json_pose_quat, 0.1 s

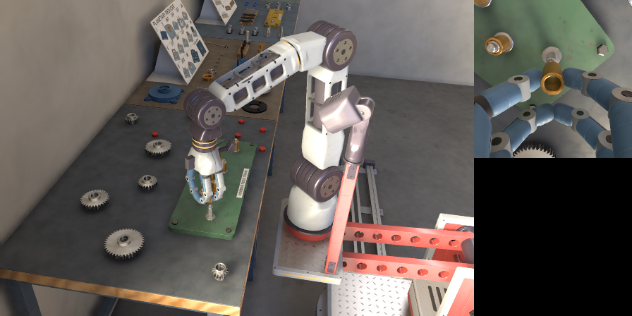R 612 271 102, 0 0 -100, -74 67 0, 15, tips 19 -15 146, 18 16 146, -18 6 143, -18 -6 143. Base. Camera 403 1161 826, 12 -82 -55, -99 -17 3
{"arm": {"position": [0.612, 0.271, 0.102], "rotation": [0.000, 0.404, -0.915, 0.001], "gripper": 0.015, "thumb": [0.019, -0.015, 0.146], "index": [0.018, 0.016, 0.146], "middle": [-0.018, 0.006, 0.143], "ring": [-0.018, -0.006, 0.143]}, "base": [0.000, 0.000, 0.000]}

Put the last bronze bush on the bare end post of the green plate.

{"arm": {"position": [0.617, 0.277, 0.103], "rotation": [0.000, 0.439, -0.899, -0.002], "gripper": 0.000, "thumb": [0.019, -0.006, 0.142], "index": [0.018, 0.003, 0.141], "middle": [-0.018, 0.002, 0.141], "ring": [-0.018, -0.002, 0.141]}}
